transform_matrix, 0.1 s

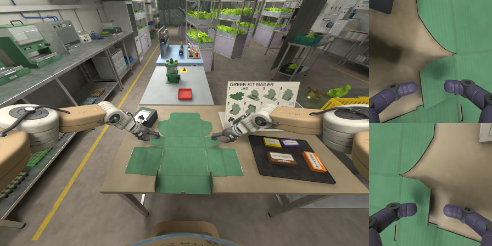R 544 -196 21, 26 39 -88, 4 -92 -39, 35, tips 0 -26 130, 0 25 131. L 555 184 21, 24 -40 -88, -10 -92 39, 36, tips 0 27 130, 0 -26 130. Base. Head 0 44. Camera 104 0 594, 72 0 -70, 0 -100 0
right matrix: 0.964 0.037 0.264 0.544 -0.072 -0.918 0.389 -0.196 0.256 -0.394 -0.883 0.021; gripper: 0.035; thumb: 0.000 -0.026 0.130; index: 0.000 0.025 0.131
left matrix: 0.966 -0.095 0.238 0.555 0.008 -0.916 -0.401 0.184 0.257 0.389 -0.885 0.021; gripper: 0.036; thumb: 0.000 0.027 0.130; index: 0.000 -0.026 0.130
base: 0.000 0.000 0.000
head: 0.001 0.769

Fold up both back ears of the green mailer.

right matrix: 0.966 0.068 0.250 0.544 -0.032 -0.925 0.378 -0.178 0.257 -0.373 -0.891 0.014; thumb: 0.000 -0.027 0.131
left matrix: 0.966 -0.126 0.224 0.554 -0.029 -0.921 -0.389 0.165 0.255 0.369 -0.894 0.013; index: 0.000 -0.025 0.131
head: -0.002 0.768
